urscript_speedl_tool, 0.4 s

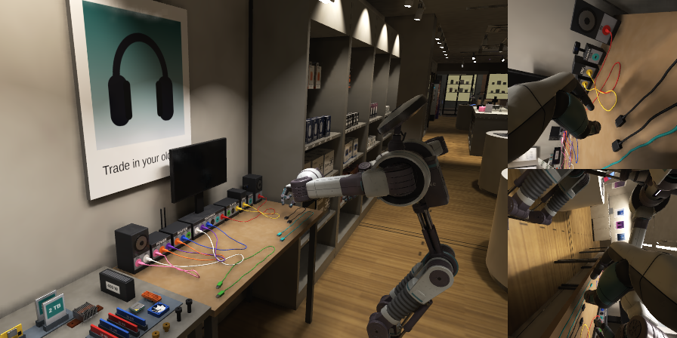R 579 696 2095, -75 66 -8, 0 -11 -99, 16, tips 21 33 153, 23 84 155, 9 54 92. L 216 738 2108, -38 78 -49, 87 12 -48, 16, tips 21 -32 154, 23 -83 154, 9 -54 93. Base. Camera 835, 0 24 97, 100 -1 0

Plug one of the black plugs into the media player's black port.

speedl(in_tool([0.000, 0.000, 0.000, 0.00, 0.00, 0.00]), a=5) # right
rq_move(220) # right
set_thumb([0.000, 0.000, 0.000]) # right
set_index([0.000, 0.000, 0.000]) # right
set_middle([0.000, 0.000, 0.000]) # right
speedl(in_tool([0.021, 0.008, 0.023, 0.00, -0.12, 0.00]), a=5) # left
rq_move(218) # left
set_thumb([0.001, 0.003, 0.000]) # left
set_index([0.001, -0.003, 0.003]) # left
set_middle([0.000, 0.000, 0.000]) # left
set_base([0.000, 0.000, 0.000])
